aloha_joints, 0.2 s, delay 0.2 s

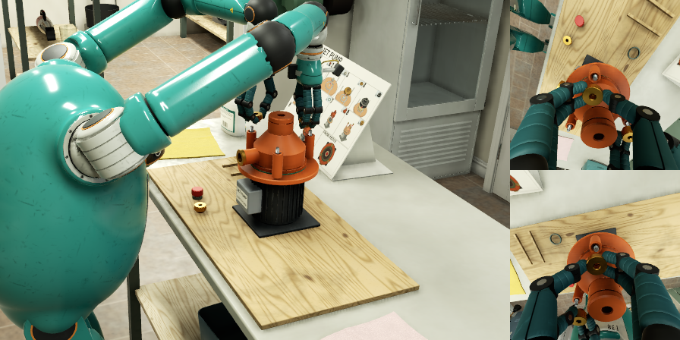R joints 128 37 -101 68 125 -86 149, 525 -39 252, 0 0 -100, -14 -99 0, 18, tips 0 -17 144, 12 18 146, -12 17 145. L joints 122 42 -80 91 -65 91 98, 427 11 259, 0 0 -100, 92 39 0, 18, tips 0 17 143, 12 -19 145, -12 -18 145. Torso joints 474. Base. Camera -228 -1359 813, 39 82 -42, 91 -42 4
[2.124, 0.736, -1.405, 1.590, -1.130, 1.594, 1.712, 0.14, 0.000, 0.017, 0.143, 0.012, -0.019, 0.145, -0.012, -0.018, 0.145, 2.234, 0.643, -1.762, 1.184, 2.184, -1.498, 2.602, 0.14, 0.000, -0.017, 0.144, 0.012, 0.018, 0.146, -0.012, 0.017, 0.145, 0.474, 0.000, 0.000, 0.000]

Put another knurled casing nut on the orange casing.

[2.106, 0.778, -1.408, 1.648, -1.140, 1.579, 1.719, 0.03, 0.000, -0.010, 0.129, 0.012, 0.004, 0.136, -0.012, 0.005, 0.135, 2.203, 0.618, -1.762, 1.114, 2.169, -1.505, 2.558, 0.03, 0.000, 0.010, 0.129, 0.012, -0.008, 0.135, -0.012, -0.006, 0.135, 0.474, 0.000, 0.000, 0.000]
